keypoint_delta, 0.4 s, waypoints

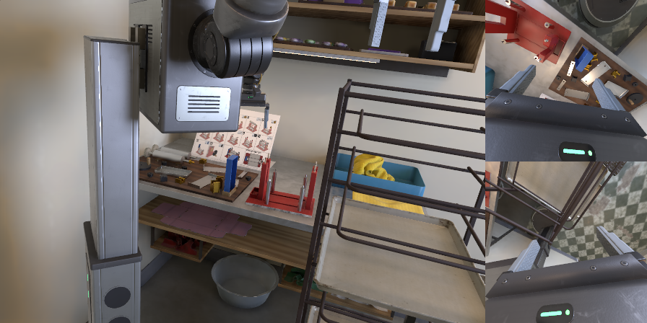R 268 -27 637, 0 100 0, 45 0 -89, 110. L 58 298 1342, 7 100 -2, -100 7 1, 110. Base. Camera 1423, 3 32 95, 99 -10 0

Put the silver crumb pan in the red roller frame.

R499500500501500500501499500 L396591577544498450469501549 B500500500
